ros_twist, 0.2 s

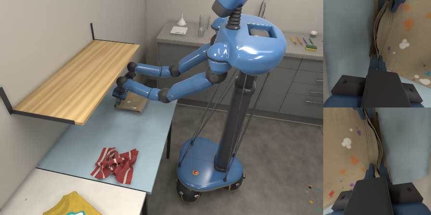R 730 -70 813, 27 18 -95, 96 1 27, 18. L 729 66 813, 27 -17 -95, -96 -1 -27, 5. Base. Camera 138 1316 1851, 16 -76 -62, -97 -23 2

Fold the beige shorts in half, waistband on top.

right_twist: {linear: {x: 0.067, y: 0.005, z: 0.006}, angular: {x: -0.02, y: -0.11, z: 0.00}}
right_gripper: {position: 0.048}
left_twist: {linear: {x: 0.068, y: 0.004, z: 0.005}, angular: {x: 0.03, y: -0.14, z: 0.00}}
left_gripper: {position: 0.045}
cmd_vel: {linear: {x: 0.000, y: 0.000}, angular: {z: 0.00}}
